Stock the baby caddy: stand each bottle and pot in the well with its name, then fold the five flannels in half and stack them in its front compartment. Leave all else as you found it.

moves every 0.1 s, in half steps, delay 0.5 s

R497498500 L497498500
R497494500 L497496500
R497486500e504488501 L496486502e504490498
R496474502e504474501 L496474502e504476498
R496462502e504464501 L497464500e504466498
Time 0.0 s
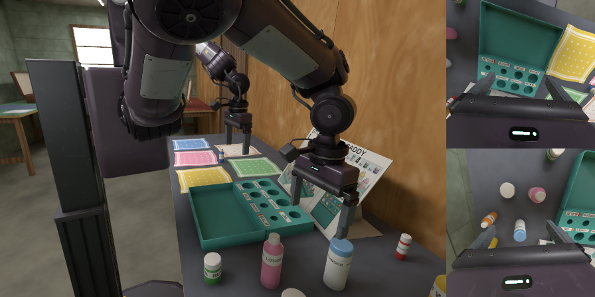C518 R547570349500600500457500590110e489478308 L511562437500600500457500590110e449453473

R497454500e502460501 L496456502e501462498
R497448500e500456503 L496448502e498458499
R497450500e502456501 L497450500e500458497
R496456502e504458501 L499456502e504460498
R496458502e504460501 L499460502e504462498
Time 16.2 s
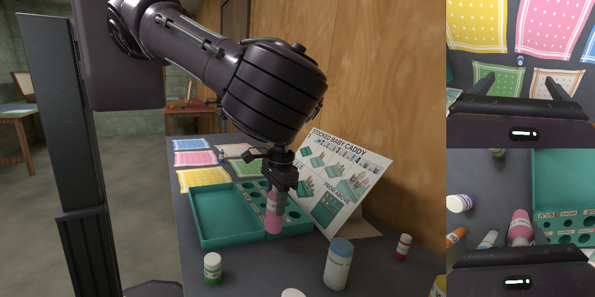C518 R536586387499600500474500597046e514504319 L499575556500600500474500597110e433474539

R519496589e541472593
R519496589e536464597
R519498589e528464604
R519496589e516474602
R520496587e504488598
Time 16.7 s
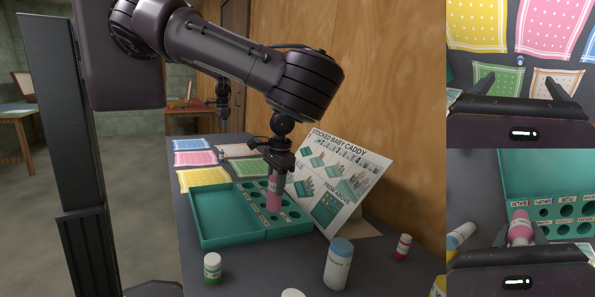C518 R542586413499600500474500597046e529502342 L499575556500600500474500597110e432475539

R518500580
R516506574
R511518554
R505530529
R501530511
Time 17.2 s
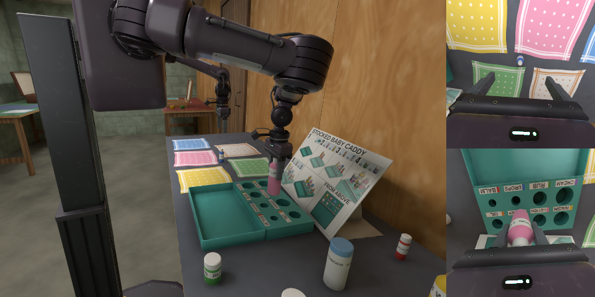C518 R548586438499600500474500597046e535494369 L499575556500600500474500597110e432475539

R500522500
R500510497501500498500
hold
hold
hold
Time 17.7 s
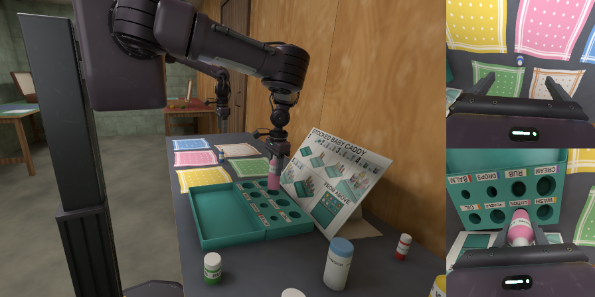C518 R551592451499600500474500597046e532497384 L499575556500600500474500597110e432475539

hold
R498498496
hold
hold
hold
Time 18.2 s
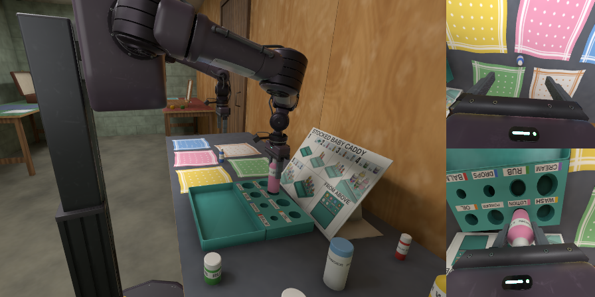C518 R551594451500600500474500597046e531498385 L499575556500600500474500597110e432475539

R498500496
R499504494
R499506494
R500504497
R500504497
R498506496
R497506498
R497506498
R498506496
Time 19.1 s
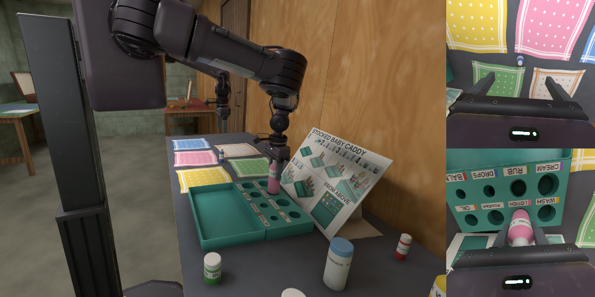C518 R551595451500600500474500597046e531499385 L499575556500600500474500597110e432475539

R498504496
hold
hold
hold
R498504499
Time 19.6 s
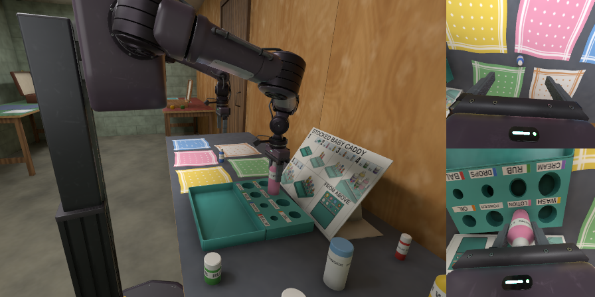C518 R551597451500600500474500597046e531500385 L499575556500600500474500597110e432475539

R498512499
R498514496
R500512497
R500512497
R498512496
R497512498
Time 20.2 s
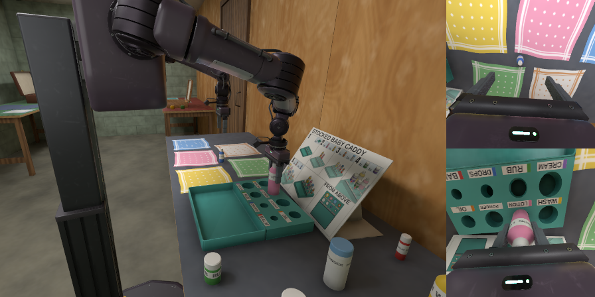C518 R551599451500600500474500597046e530501386 L499575556500600500474500597110e432475539

R498510499
R498504499
hold
hold
R500502497500500500518
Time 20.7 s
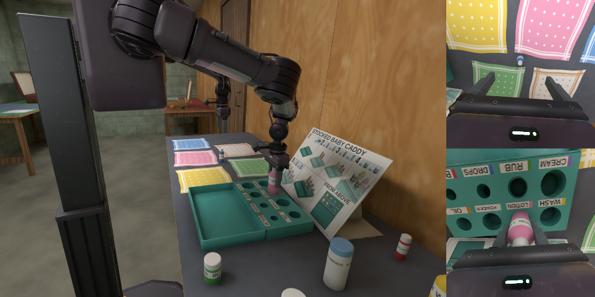C518 R551604451500600500474500597046e529503387 L499575556500600500474500597110e432475539

hold
hold
hold
hold
R498498496
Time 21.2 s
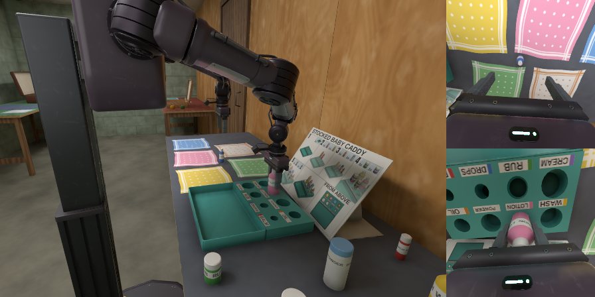C518 R551604451500600500474500597046e528504388 L499575556500600500474500597110e432475539

hold
hold
hold
hold
R500486497
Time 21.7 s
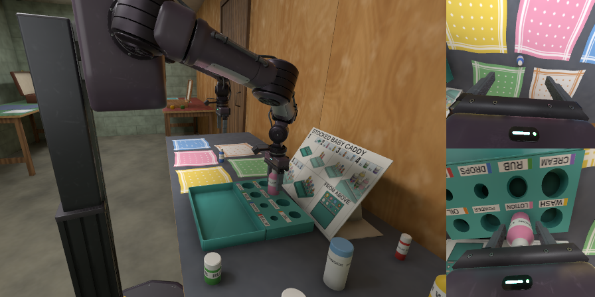C518 R551605451500600500474500597064e528504388 L499575556500600500474500597110e432475539

R497472498
R497458498
R498446496
R498430496e513464493
R499418494e515458491
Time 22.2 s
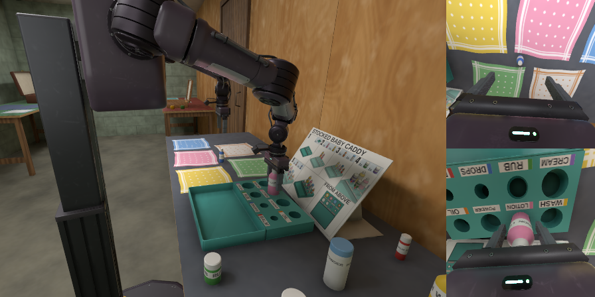C518 R551605451500600500474500597064e529503388 L499575556500600500474500597110e432475539

R506416482e516454480
R514426463500502500503e518452468
R527454437500506497500e515464448
R536482419501506496500e513478439
R540496411500506497500e505494430
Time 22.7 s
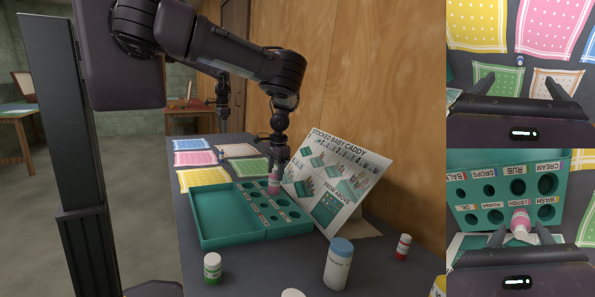C518 R551590451500600500474500596064e533495383 L499575556500600500474500597110e432474539

R540498411500506497505e501498434
R540498411501506496500e498496435
R540498411501506496500e496494438
R540498411501508496500e491492437
R540498411501508496500e491490444
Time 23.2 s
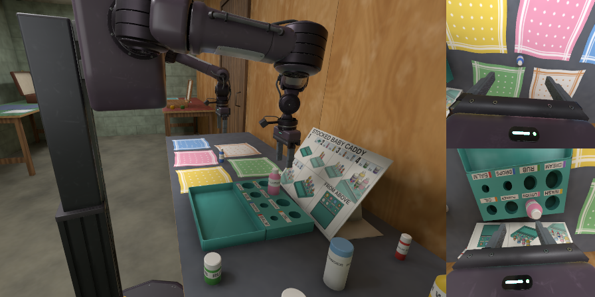C518 R558577437503600500477500597066e536487366 L499575556500600500474500597110e432475539

R541498410500506497500e488492450
R540498411501506496504
R540498411501506496500
R540498411499506494505
R540498411499506494500
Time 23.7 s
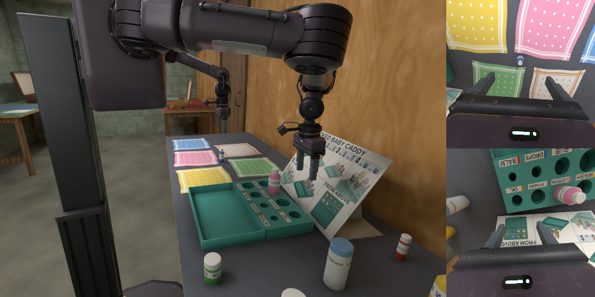C518 R570577413507600501484501599069e535485347 L499575556500600500474500597110e432475539

R540498411500508497506
R540496414501508496500
R540496414501506496500
R540498411501506496500e491492483
R538498413499506494503
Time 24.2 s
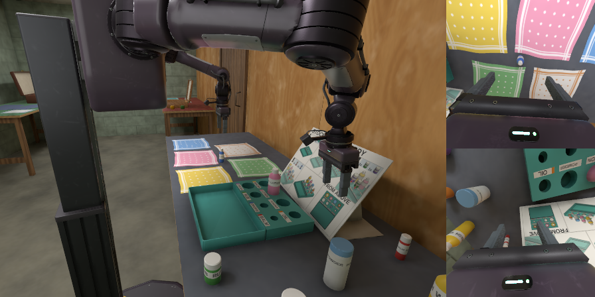C518 R581576389511599500490501599070e529483332 L499575556500600500474500597110e432475539

R540496414499506494500
R538498413501508496500
R538496413501508496500
R539496416499506494500
R536498419499506494500
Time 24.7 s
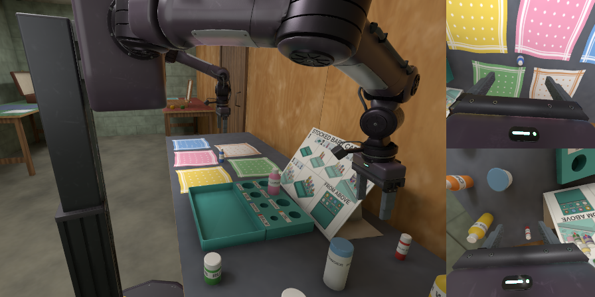C518 R593576364514599500496500600078e525482324 L499575556500600500474500597110e432474539

R531502428500506497503
R524514447500504497500
R513526467500502497500
R504526482
R499520494498500499503
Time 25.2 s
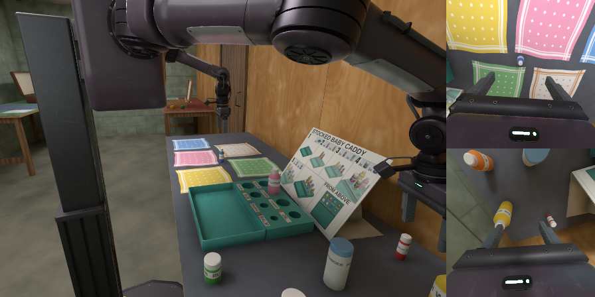C518 R605576341518598499502500600078e524483323 L499575555500600500474500597110e432474539

R497510500
hold
hold
hold
hold
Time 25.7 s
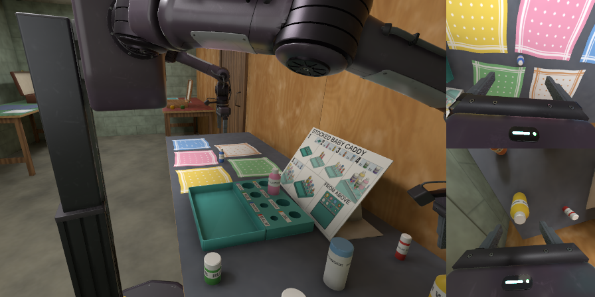C518 R610581330519598499505500600081e526487327 L499575555500600500474500597110e432474539

hold
hold
R495496503
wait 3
R496508502
R496520502500500500497
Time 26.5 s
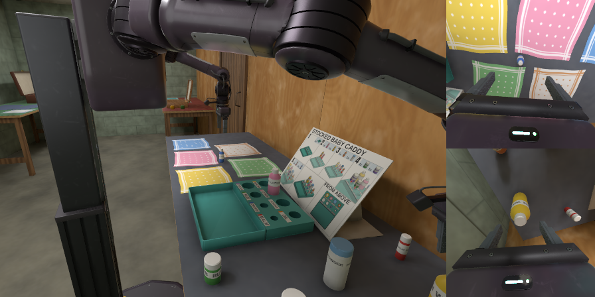C518 R610582330520598499505500600081e526487327 L499575555500600500474500597110e432474539

R497532500
R496542499
R497550500e510528536
R497552500501500498497e515532540
R497546500
R496540499
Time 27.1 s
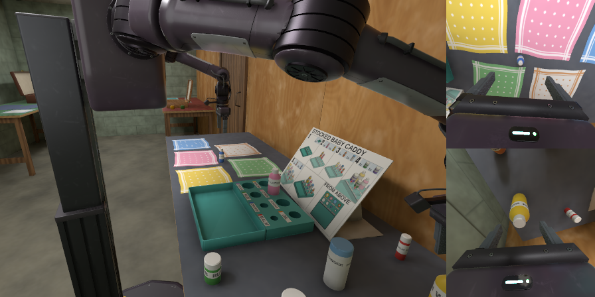C518 R610585330520598499505500600081e527489329 L499575555500600500474500597110e432474539

R497528500
R496518502
hold
hold
R494496498
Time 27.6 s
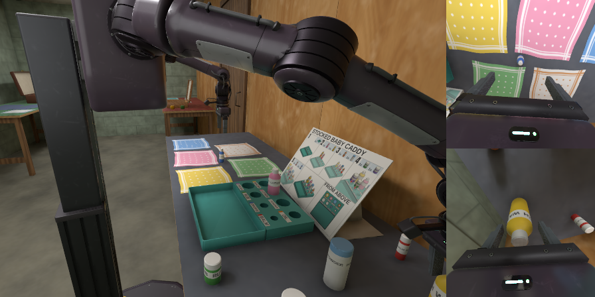C518 R610599330520598499505500600075e529497338 L499575555500600500474500597110e432475539

hold
hold
hold
hold
hold
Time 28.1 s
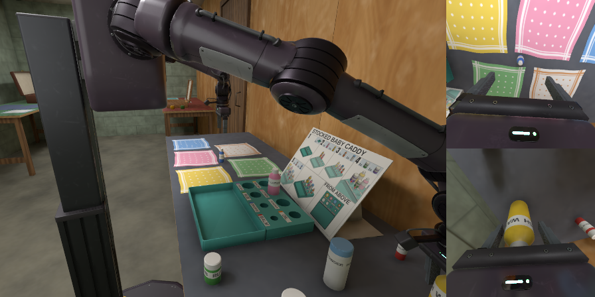C518 R611603330520598499505500600075e529500341 L499575555500600500474500597110e432475539

R492496501
hold
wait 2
R493498502500500500495
hold
hold
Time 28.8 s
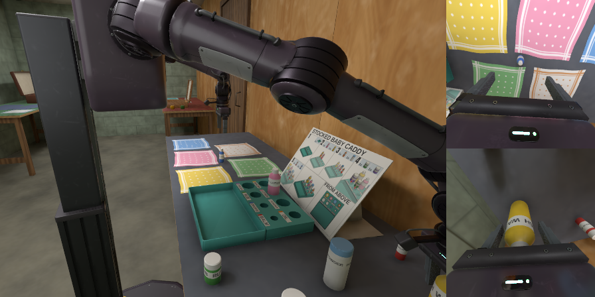C518 R610603330520598499505500600075e529500340 L499575555500600500474500597110e432475539

hold
R494496501500500500495
hold
R496496502500500500495
hold
R494498501500500500495
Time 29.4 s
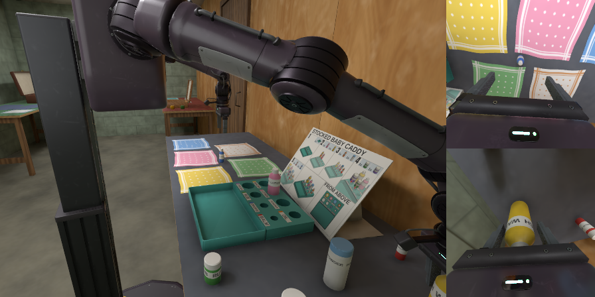C518 R610603330520598499505500600070e529500340 L499575555500600500474500597110e432475539

hold
R494496501500500500495
R494496501
R494496501500500500495
hold
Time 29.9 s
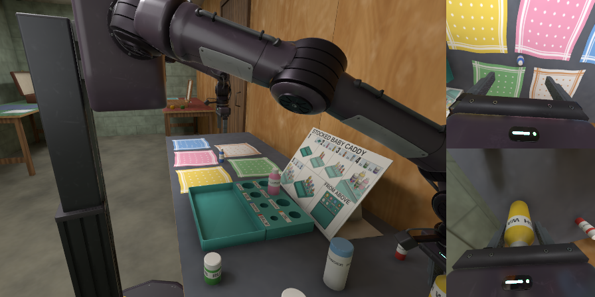C518 R610603330520598499505500600055e529500341 L499575555500600500474500597110e432475539

hold
hold
R493484502
R493470502
R493454499
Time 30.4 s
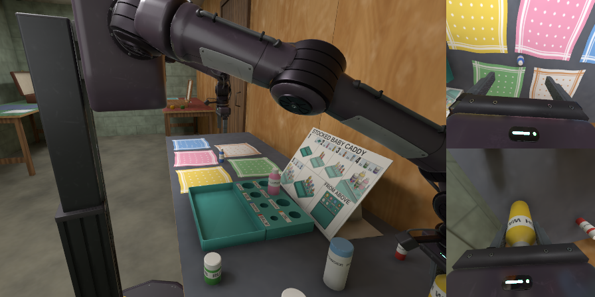C518 R610603330519598499505500600052e529500342 L499575555500600500474500597110e432475539

R492440501
R491426508
R486418517
R478420534500498500500
R469428552500494500500
R461444569500492500500e484470475
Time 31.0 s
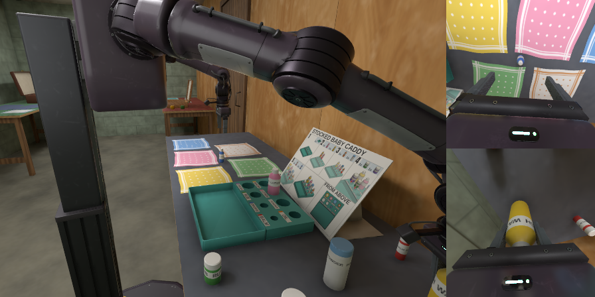C518 R610597330519598499505500600052e528493333 L499575555500600500474500597110e432475539

R455458576500492500500e488476483
R451468581500492500500
R453470582500492500500
R455470582502492501500
R454472581502492501500
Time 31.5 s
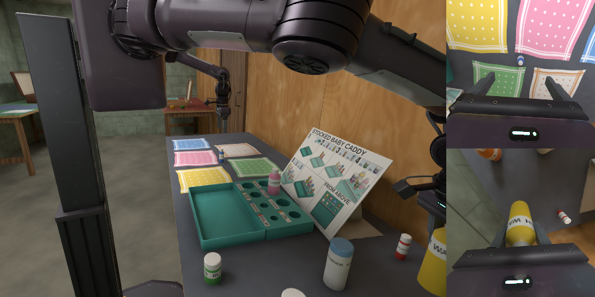C518 R605577339520598499502500600052e522483321 L499575555500600500474500597110e432475539

R455474582500492500500
R454476584500492500500
R456478585500492500500e520494526
R456480585500490500500e524492534
R459480585500492500500e528494542
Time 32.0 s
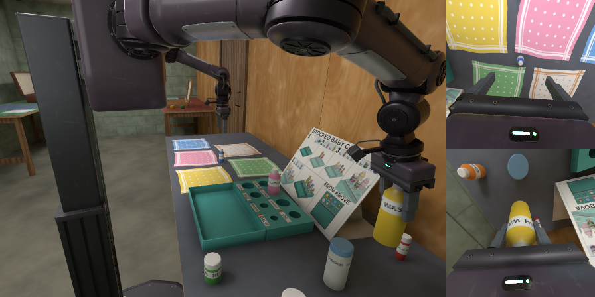C518 R593569361520598501495500600051e521480319 L499575555500600500474500597110e432475539

R457484586502492501500
R459486587502492501500
R460486586500494500500
R462490587500494500500e530490565
R462492587500492500500e529482569
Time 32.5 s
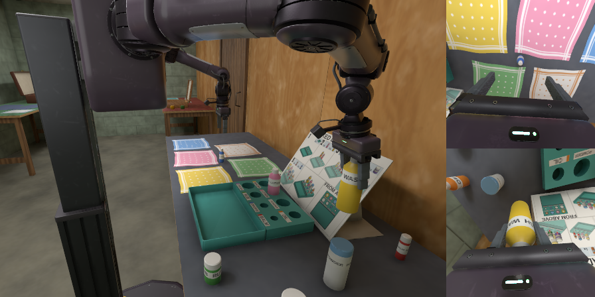C518 R581563384520598502486501599051e526479325 L499575556500600500474500597110e432474539

R463492588500492500500e527488572
R462494587500492500500e522498576
R465494587502494501500e517490582
R465496587502494501500e513482584
R465494587501494498500e509490586
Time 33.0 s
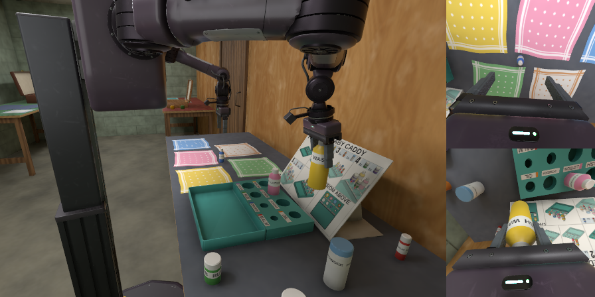C518 R571561409519598504480500598051e533477340 L499575556500600500474500597110e432475539

R463496585501492498500e503500589
R465496587500492500500e498502590
R466496585500494500500e492504591
R465494587503494500500e487504587
R464500584502492501500e481504585
